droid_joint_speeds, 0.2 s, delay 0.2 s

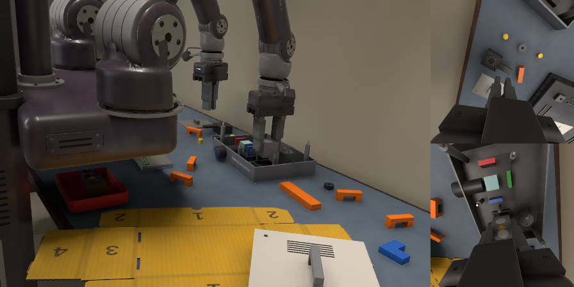R joints -20 22 39 90 0 29 -64, 413 -57 61, -1 0 -100, 100 -10 -1, 36. L joints 10 22 34 94 1 31 -84, 434 254 81, 0 -1 -100, -96 -28 0, 10. Torso joints 582. Base. Camera -164 -791 360, 49 82 -31, 87 -50 6

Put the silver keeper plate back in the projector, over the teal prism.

[0.00, 0.00, 0.00, 0.00, 0.00, 0.00, 0.00, 0.99, 0.29, 0.32, 0.00, -0.26, 0.01, -0.08, -0.89, 0.89, 0.000, 0.000, 0.000, 0.00]
